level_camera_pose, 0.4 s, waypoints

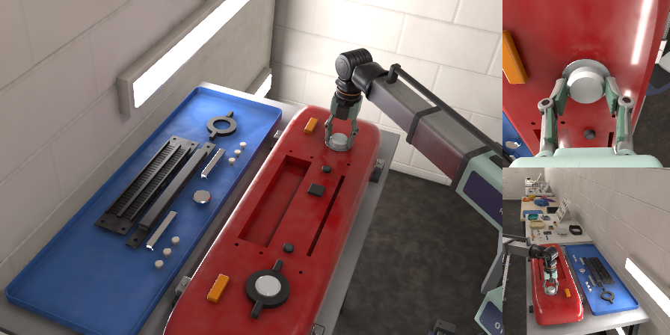R 296 921 1250, 0 100 0, 93 0 -38, 51. Base. Camera 1006, 4 64 77, 100 -6 0
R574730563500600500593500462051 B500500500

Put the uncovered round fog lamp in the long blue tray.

R574721563500600500593500462036
